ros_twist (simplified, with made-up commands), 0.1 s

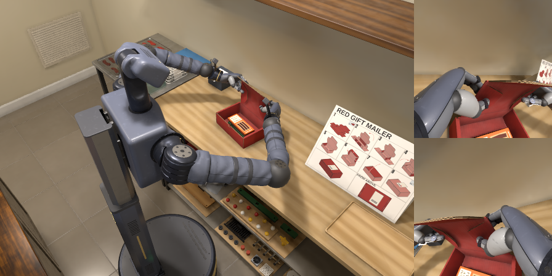R 638 66 965, -1 91 -42, 100 3 2, 4, tips 15 40 122, 23 59 124, 6 59 124, -10 42 58, -22 41 53. L 635 216 965, 4 -90 -42, -100 -3 -3, 2, tips 15 -40 122, 23 -57 124, 6 -57 123, -10 -43 57, -22 -42 51. Base. Camera -174 -882 1975, 34 63 -70, 86 -51 -5

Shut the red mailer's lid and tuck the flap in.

right_twist: {linear: {x: -0.058, y: 0.001, z: -0.008}, angular: {x: 0.01, y: -0.59, z: 0.00}}
right_gripper: {position: 0.000}
right_thumb: {thumb_x: 0.009, thumb_y: 0.011, thumb_z: -0.011}
right_index: {index_x: -0.001, index_y: -0.012, index_z: 0.000}
right_middle: {middle_x: 0.000, middle_y: 0.000, middle_z: 0.000}
right_ring: {ring_x: 0.000, ring_y: 0.000, ring_z: 0.000}
right_little: {little_x: 0.000, little_y: 0.000, little_z: 0.000}
left_twist: {linear: {x: -0.058, y: 0.000, z: -0.007}, angular: {x: 0.02, y: -0.64, z: 0.01}}
left_gripper: {position: 0.000}
left_thumb: {thumb_x: 0.009, thumb_y: -0.030, thumb_z: -0.018}
left_index: {index_x: 0.000, index_y: 0.021, index_z: -0.008}
left_middle: {middle_x: 0.000, middle_y: 0.011, middle_z: -0.010}
left_ring: {ring_x: 0.000, ring_y: 0.000, ring_z: 0.000}
left_little: {little_x: 0.000, little_y: 0.000, little_z: 0.000}
cmd_vel: {linear: {x: 0.000, y: 0.000}, angular: {z: 0.00}}
